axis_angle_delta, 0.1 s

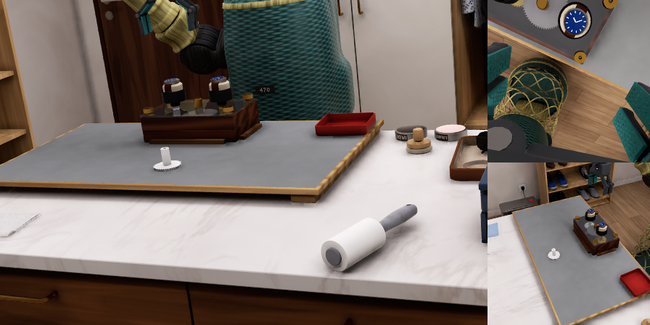R 626 -112 280, 0 0 -100, 0 -100 0, 112. Camera 2530 615 540, -91 -28 -29, -25 96 -13

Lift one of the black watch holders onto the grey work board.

position: 0.0 0.0 0.0; gripper: 8.2
